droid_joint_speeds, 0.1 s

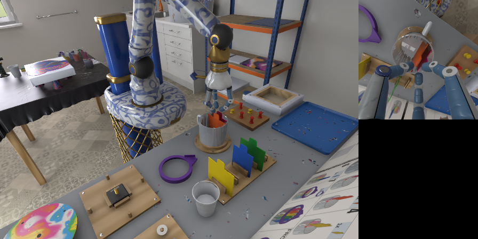R joints -10 13 2 113 -1 55 -74, 441 81 157, -1 0 -100, 6 100 -1, 17, tips 0 -18 146, 13 9 145, -13 9 145. Torso joints 508. Camera 887 -426 570, -66 49 -56, 63 77 -7

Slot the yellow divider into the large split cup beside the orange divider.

[0.23, 0.11, -0.10, -0.49, 0.02, 0.37, -0.34, 0.83, 0.000, 0.000, 0.000, 0.000, 0.000, 0.000, 0.000, 0.000, 0.000, 0.000]
